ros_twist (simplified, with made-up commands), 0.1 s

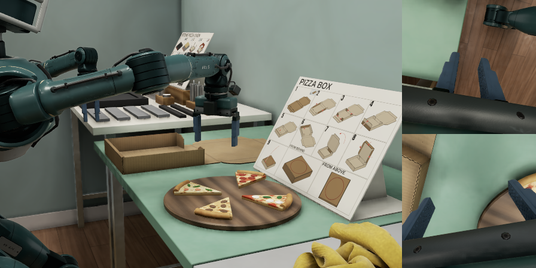R 575 -157 897, 0 0 -100, 62 -79 0, 106. L 296 257 906, 0 -17 -98, -100 -1 0, 28. Base. Camera 57 -1303 1198, 37 90 -22, 92 -38 0

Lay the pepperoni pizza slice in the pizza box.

right_twist: {linear: {x: 0.080, y: -0.265, z: -0.029}, angular: {x: 0.01, y: 0.01, z: -0.68}}
right_gripper: {position: 0.106}
left_twist: {linear: {x: 0.000, y: 0.000, z: 0.000}, angular: {x: 0.00, y: 0.00, z: 0.00}}
left_gripper: {position: 0.028}
cmd_vel: {linear: {x: 0.000, y: 0.000}, angular: {z: 0.00}}
